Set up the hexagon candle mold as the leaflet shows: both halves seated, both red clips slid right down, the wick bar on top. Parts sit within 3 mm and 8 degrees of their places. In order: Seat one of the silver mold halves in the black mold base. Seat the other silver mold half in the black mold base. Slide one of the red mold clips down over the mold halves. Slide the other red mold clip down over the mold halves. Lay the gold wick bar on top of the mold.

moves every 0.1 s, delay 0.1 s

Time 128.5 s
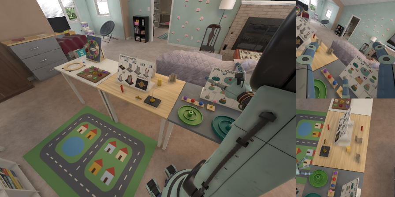C545 R602574368493507600600502507142t500418647i571541647m429541647e551507278

hold
R500497500
R500490500e500491500
R500482500e502481500
R499476502e501476499
R499473502e499476497
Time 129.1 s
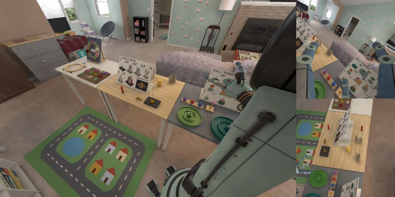C545 R602573368493507600600502507142t500418647i571541647m429541647e551509278

R500475500e502476499
R500480500500500500500e505476501
R500483500e507477501
R501488500e510478503
R501496499e508487503
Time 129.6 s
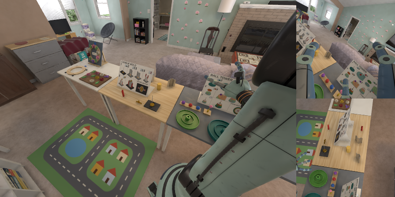C545 R601574369493507600600502507142t500418647i571541647m429541647e551508278

hold
hold
hold
hold
hold
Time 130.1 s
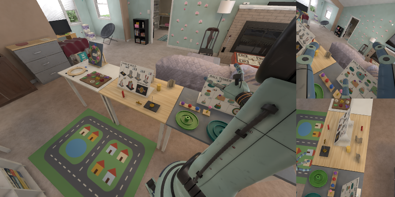C545 R601575369493507600600502507142t500418647i571541647m429541647e553507279

B503502497
B508505492
B513509487
B519513482
R498500501 B524517477
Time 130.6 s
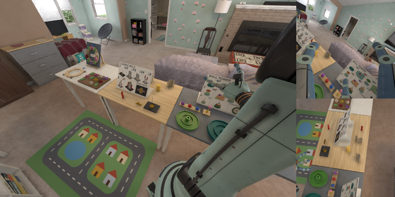C545 R601575369493507600600502507142t500418647i571541647m429541647e554507278

B529520472
B533522468
B537525464
B541527460
B545529456
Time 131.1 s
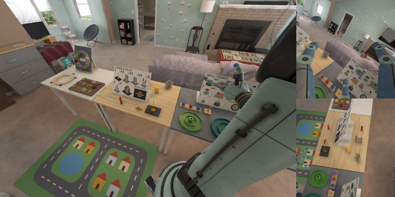C545 R601575369493507600600502507142t500418647i571541647m429541647e556507278

B548531453
B550533452
B552534449
B554534448
B555535447
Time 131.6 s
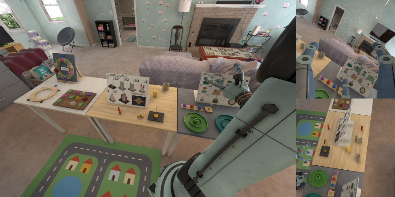C545 R601575369493507600600502507142t500418647i571541647m429541647e557507278

B555536447
B555536447
B554534448
B552533449
B549532452
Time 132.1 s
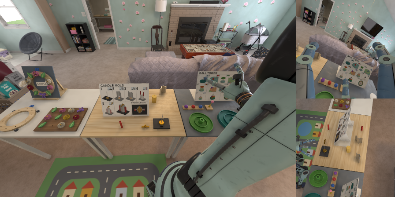C545 R601575369493507600600502507142t500418647i571541647m429541647e557507278

B546531455
B544529457
B540527461
B537524464
B532521469
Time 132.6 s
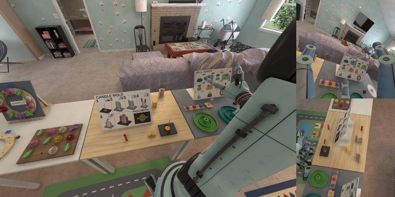C545 R601575369493507600600502507142t500418647i571541647m429541647e556507278

B527518473
B523516478
B517512483
B512508488
B506505493
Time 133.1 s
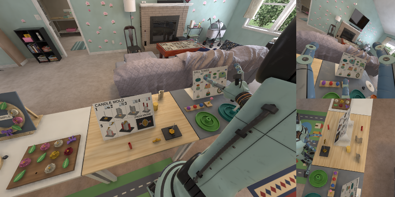C545 R602575369493507600600502507142t500418647i571541647m429541647e555506278

hold
hold
hold
hold
hold
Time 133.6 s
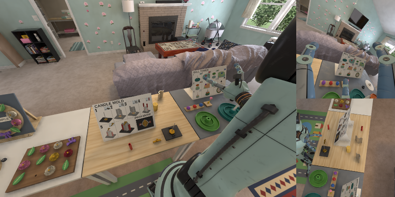C545 R601575369493507600600502507142t500418647i571541647m429541647e553507279

hold
hold
R500496500500498496500t500504500i496498500m504498500
R499493502498496491500t500512500i490494500m510494500
R496493506495491484500i490494500m510494500
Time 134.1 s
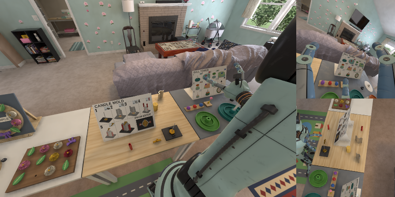C545 R601574369491507599600498509142t500421647i568539647m432539647e553507278

R492495510493485477500t500510499i491495499m509495499
R489499514492481474500t500506500i491495500m509495500
R487502517491480473500t500505500i490495500m510495500
R485505519492479473500t500505500i490494500m510494500
R483507520493478475500t500507500i490494500m510494500
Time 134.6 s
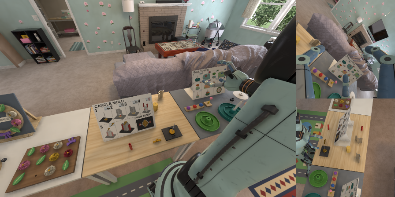C545 R595574376469529590581458541108t500435647i552531647m448531647e553507279

R482509521493478476500t500508500i490494500m510494500
R482510522494478476500t500508500i490494500m510494500
R480511523495476476500t500508500i490494500m510494500
R480513523496476476500t500508500i490494500m510494500
R479515524497476477500t500509500i489494500m511494500
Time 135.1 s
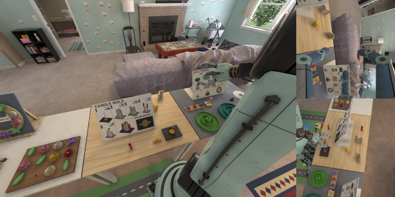C545 R584581387454557568529437572078t500447647i538522647m462522647e557508286

R479516524497476477500t500511500i489494500m511494500
R478517524498476477500t500512500i489494500m511494500
R478517524499476478500t500512500i489494500m510494500
R477519524499475479500t500512500i495497500m505497500
R477520524500476479500t500512500i496497500m504497500
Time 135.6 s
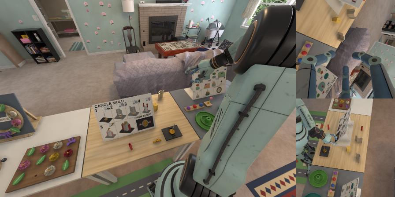C545 R572591399457579544466441573043t500464647i522513647m477513647e559512298

R476521525500476479500t500512500
R476522524500476479500t500505498i490494496m510494496
R476524524501475479500t500504500i499500500m501500500
R476524524501475480500t500502500i501501500
R476525524501475480500
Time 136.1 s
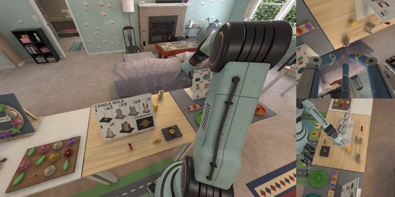C545 R560604412474593527417464543026t500476646i517510646m483510646e556518312

R476526524501475481500
R476527523502475481500
R477528523502475481500
R477528523502475481500
R478529522501475481500
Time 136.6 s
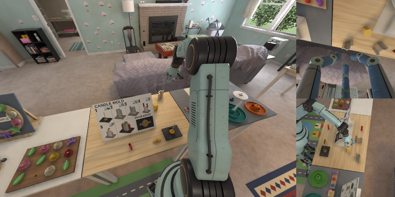C545 R547620425497597522400498496029t500478646i520511646m481511647e547528327

R478530521501475481500
R478531521501475481500
R479531520501474480500
R481532519501474480500
R482533518501474481500
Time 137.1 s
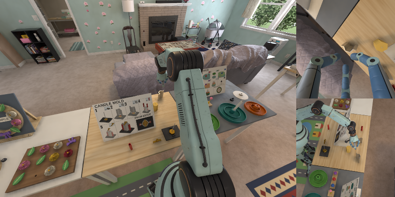C545 R536636436520594528420532449029t500478646i520511646m481511647e536542338

R483533518500474481500
R486533516500474480500
R488533514500475480500
R491528511499477482500
R495523508498480485500
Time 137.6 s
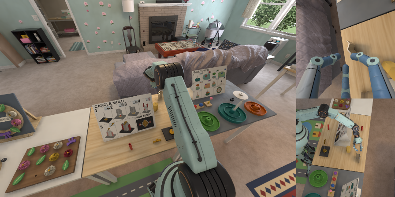C545 R529654446536584541469552420029t500478646i520511646m480511647e526557346

R499517505499485489500
R501511502499490493500
R501505500500495496500
R500501500
hold
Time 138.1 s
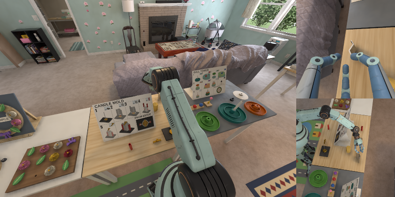C545 R528660448540579547495553416029t500478646i520511646m480511647e523562348

hold
hold
R504502498
R507505497
R510513501500501500500
R510521504
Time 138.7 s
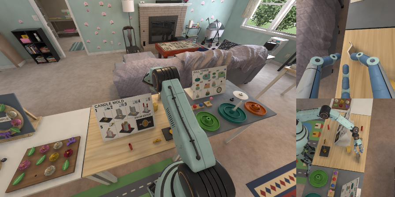C545 R530662447540579547495554416029t500478646i520511646m480511647e524562348

R506522504
R502518502
R501514500
R500509500
hold
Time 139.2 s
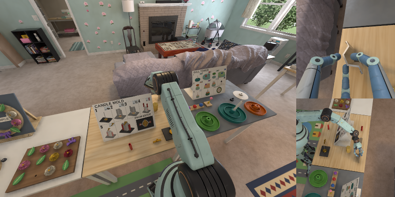C545 R532671448540579547494553416029t500478646i520511646m480511647e524569351

hold
hold
Rt500505500i496498500m505497500
hold
Rt500505500i496498500
Rt500505500i496497500m505497499
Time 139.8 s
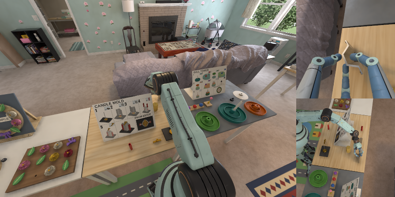C545 R532672448540579547494553416023t500481646i517510647m483510647e524570351

Rt500505500i496497500m505497500
Rt500505500i496497500m505497500
Rt500505500i495498500m504497500
Rt500505500i495498500m505497500
Rt500505500i495498500m505497500
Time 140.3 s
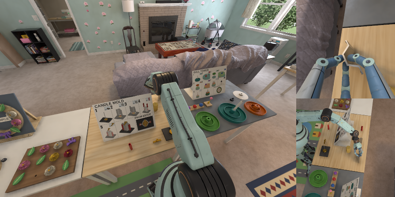C545 R532672448540579547494553416009t500488647i512507647m490506647e524570351

Rt500505500i500500499m505497500
Ri498498499m502499499
Rt500509495i486492492m513493492
Rt500517488i475486483m523487482
Rt500523483i469482475m529483474
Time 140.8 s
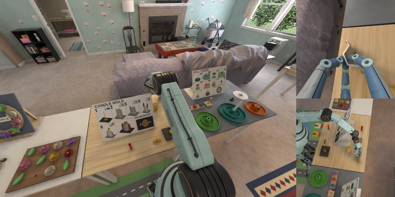C545 R532672448540579547494553416000t500493646i510506647m494503647e524570351

Rm528484475
hold
hold
R500495500500503501500
R501491499500507501500
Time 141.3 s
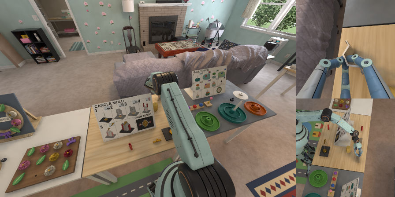C545 R532671448540579546492553416000t500494645i509506646m495502646e524570351

R507489494500517500500
R514490488499527500500
R519491482499533500500
R522491476499534500500
R524491471499534500500
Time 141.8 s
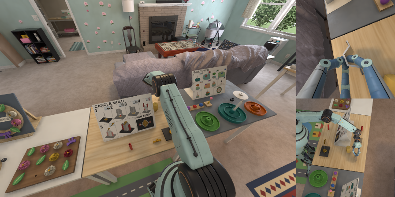C545 R539667442555579526458553426000t500494645i509506646m495502646e524573352

R524491468499533500500
R525492465499533500500
R525491463499532500500
R523491461499532500500
R522492460499532500500
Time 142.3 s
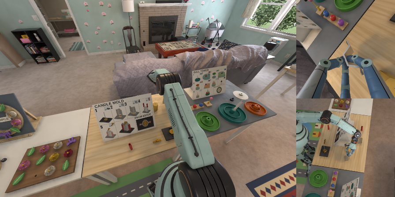C545 R552662422560579490423553463000t500494645i509506646m495502646e529572353

R521492459498532500500
R521492457498532500500
R520493457499531500500m528485476
R518493456499531500500
R516493455499532501500
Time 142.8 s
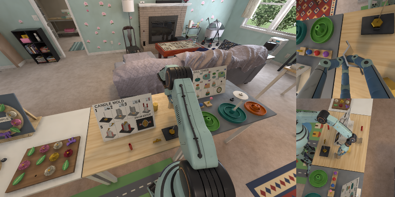C545 R563658399544579458416553511000t500494645i509506646m495502646e539563351

R515493455499532501500
R514494455499532501500
R512494455499531501500
R510495455499532500500
R508495455499532500500
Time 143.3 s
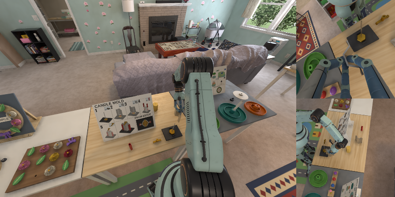C545 R569654371509579440440553560000t500494645i509506646m495502646e554547343

R506496456499532501500
R504497456499533501500
R501498457499534501500
R498499459500534501500
R495501463500534500500
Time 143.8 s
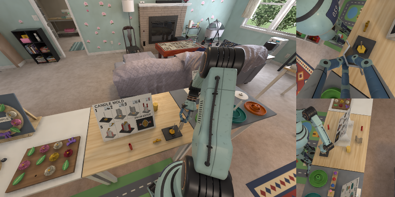C545 R570653350475579444481553583000t500494645i509506646m495502646e564537334

R492503466499534500500
R488507472500534500500
R486510480500533501500
R486512490500530501500
R487513499500525500500
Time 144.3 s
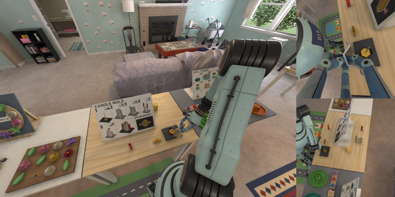C545 R563657336446579470534553578000t500494645i509506646m494502646e572529324

R491512505500517500500
R494510507500510500500
R498505505500505500500
hold
hold
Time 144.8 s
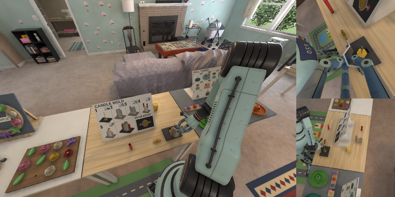C545 R559662338441579483551553567000t500494645i509506646m494502646e575531324

hold
R500500500
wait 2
R500492500501500500500
R499485499502499500500
R498486494503498501500
R497491490504497501500
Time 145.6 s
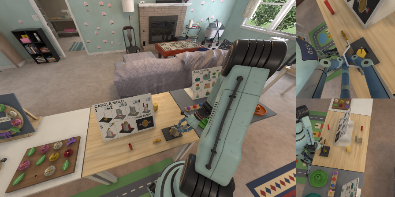C545 R558659338441579484551552569000t500494645i509506646m494502646e573528322

R497500495504497500500
R496508502503498500500
R496511507
R497509509501499501500
R498505506
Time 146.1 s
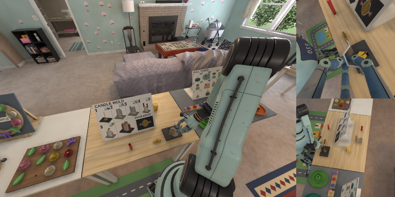C545 R556660337441580486548549573000t500494645i509506646m494502646e573528322

R499501502500500500500
R500500500
hold
hold
hold
hold
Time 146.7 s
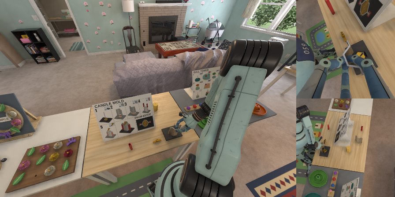C545 R556661339441579486547549574000t500494645i509506646m494502646e573530323

R500500501
R501500503
R501501504501500501500
R501501505502500503500
R502502505502500504500
R502503504502500504500
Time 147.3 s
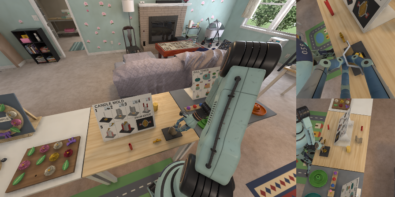C545 R556662341438578487546549574000t500494645i509506646m494502646e574531324

R501503503502500503500
R500504502501500502500
R500505501
R500505501
R500504501
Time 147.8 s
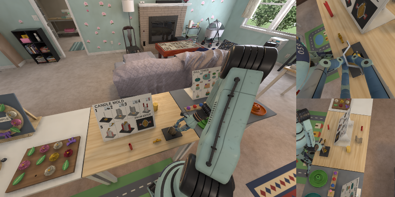C545 R556664342435575488544549575000t500494645i509506646m494502646e577534327

R500505500
R500505500
R500505500
R500505500
R500505500
